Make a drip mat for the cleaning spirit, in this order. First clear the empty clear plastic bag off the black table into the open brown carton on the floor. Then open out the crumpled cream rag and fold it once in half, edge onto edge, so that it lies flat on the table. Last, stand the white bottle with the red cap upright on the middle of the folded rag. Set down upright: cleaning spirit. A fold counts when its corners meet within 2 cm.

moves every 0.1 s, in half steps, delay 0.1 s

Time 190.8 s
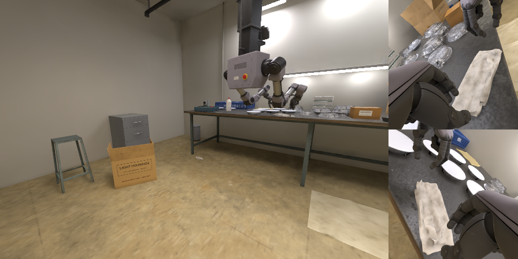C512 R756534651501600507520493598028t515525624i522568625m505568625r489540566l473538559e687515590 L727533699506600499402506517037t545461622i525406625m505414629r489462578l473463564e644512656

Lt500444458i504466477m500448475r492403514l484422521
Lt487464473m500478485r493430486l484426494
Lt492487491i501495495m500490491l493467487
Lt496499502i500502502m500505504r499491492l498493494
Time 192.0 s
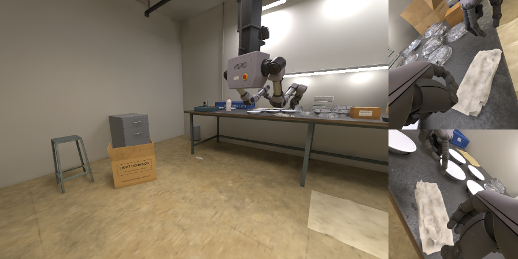C512 R756534651501600507520493598028t515525624i522568625m505568625r489540566l473538559e687515590 L727533699506600499402506517000t534420594i527389621m505461568r489462559l473464557e644512656

Rt515505500i501511501m500505502r500500501
Rt540525492i503536498m500522504r500500518l500499506 Lt500500499m500500499
Rt549544477i506558485m500555497r499523546l499507528
Rt533557462i506555475m500568482r494574546l492543543
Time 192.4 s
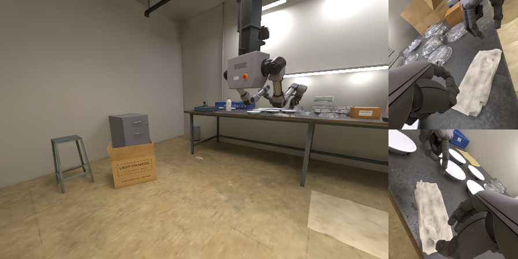C512 R756534651501600507520493598035t546539621i525594625m505584629r489539579l473537564e687515590 L727533699506600499402506517000t533422595i526390621m505460564r489462559l473464555e644512656

Rt503554459m500557473r491599510l484578521
Rt487536473i502513489m500529479r493575483l484574493
Rt491513491i501507494m500506494r498524488l493534488
Rt496501502i500500501m500492507r500502499l498507494
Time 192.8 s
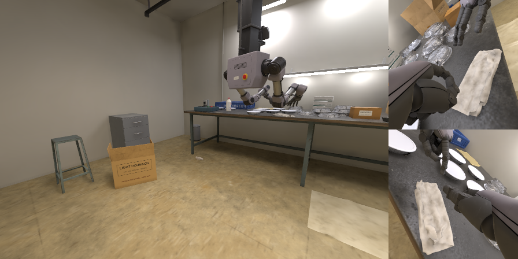C512 R756534651501600507520493598030t561600576i530639601m505651604r481639603l457616591e687515590 L727533699506600499402506517000t533422594i526390621m505460564r489462559l473464555e644512656

Rt495493510i499488510m500448523r503472516l502492506
Rt488487514i498483514m500403500r507423507l509457513
Rt478483513i497477515m500407456r508405466l516425490
Rt477486508i498483510m500448442r504437440l513434458
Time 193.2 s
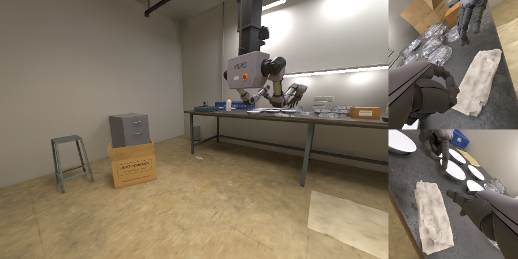C512 R756534651501600507520493598000t553590590i528627612m505568618r486577619l464586604e687515590 L727533699506600499402506517000t533422594i526390621m505460564r489462559l473464555e644512656

Rt485489502i499489506m500488464r501481451
Rt494490499i500497501l500496474
Rt498491499i500497501m500500494r500501494
Ri500497501m500501495l500501496 L502500500500502498500
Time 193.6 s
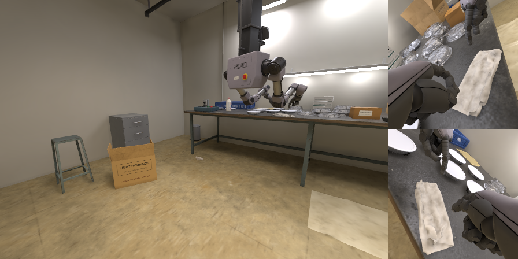C512 R756534651501600507520493598000t535590599i527613620m505539568r489537560l473536557e687515590 L727533699506600499402506517000t533422594i526390621m505460564r489462559l473464555e644512656

R502504498t499493499 L507504495500504498500
R503508494502500498500t499496499i500499501 L513508490502508496500
R506514487506500499500 L527514481503516494500
R508518481508500499500 L536522472505524493500
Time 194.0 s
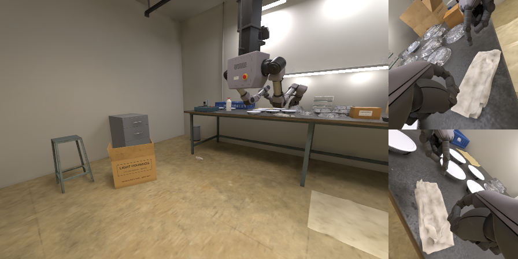C512 R757535650502600508520492598000t533579594i526610621m505540564r489538558l473536554e687516587 L729534697508600500403508522000t533422594i526390621m505460564r489462559l473464555e645512656

R511522477510500499500t500499500 L547526466507528491500
R511526475512500500500 L553530460507532489500
R511528473512500500500 L555532461509534489500
R511528473510500497500 L553532460509534489500
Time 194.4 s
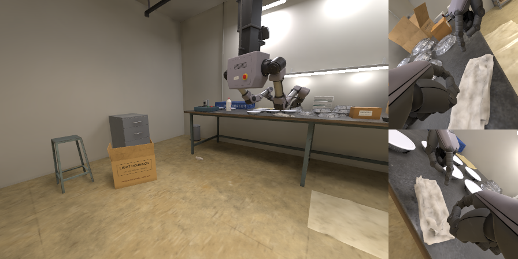C512 R759540645502599516520484597000t533578594i526610621m505540564r489538558l473536554e687521578 L740541690515599502411513544000t533422594i526390621m505460564r489462559l473464555e650507655

R509524479508500497500 L547532466507528491500
R506522485508500499500 L540534473505522493500
R505520491 L529536479503514494500
R505516495504500500500 L522536487502508496500
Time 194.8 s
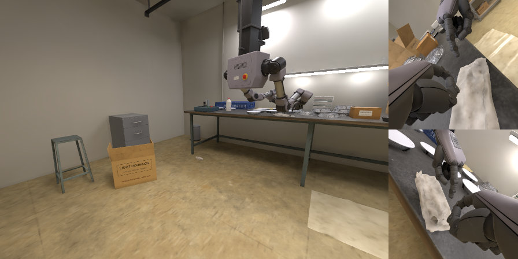C512 R761545641503598522519478596000t533578594i526610621m505540564r489538558l473536554e687523572 L750548683521598503422515561000t533422594i526390621m505460564r489462559l473464555e655501656

R502512498 L513532492
R500510500 L509526495500502498500
R500508502 L506520497
L504514499
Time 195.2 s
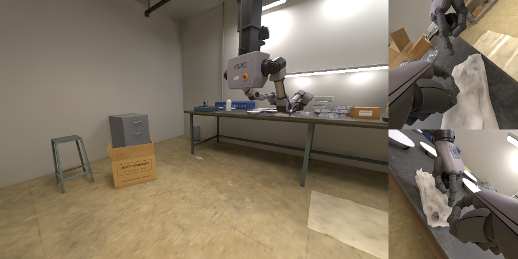C512 R761548641503597523519477595000t533578594i526610621m505540564r489538558l473536554e687523571 L752554681523597503424516563000t533422594i526390621m505460564r489462559l473464555e656499657

R500502502
hold
hold
hold
